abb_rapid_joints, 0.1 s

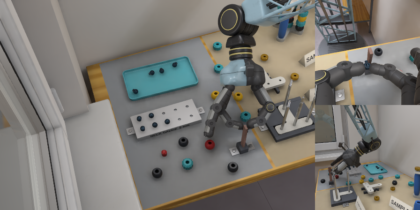R joints 22 61 49 100 -12 81 -45, 503 188 855, -79 15 -59, 19 98 0, 7, tips 0 -17 158, 30 94 176, 0 14 161, -30 94 176. Torso joints 448. Base. Camera -47 462 1715, 62 -6 -78, -19 -98 -8
MoveAbsJ [21.5,61.2,48.7,100.3,-11.5,81.4,-45.1], vmax, fine, tool0;
g_MoveTo 7.2;
Set_thumb [0.0,-16.7,158.1];
Set_index [30.3,94.3,176.4];
Set_middle [0.0,13.8,161.1];
Set_ring [-30.3,94.5,176.1];
Set_torso [447.7];
Set_base [0.0,0.0,0.0];

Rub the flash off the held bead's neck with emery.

MoveAbsJ [21.9,59.8,49.4,100.5,-10.7,82.4,-44.9], vmax, fine, tool0;
g_MoveTo 0.0;
Set_thumb [0.0,-6.2,151.5];
Set_index [30.3,94.4,176.3];
Set_middle [0.0,-2.2,151.2];
Set_ring [-30.3,94.3,176.1];
Set_base [-0.1,0.0,0.0];
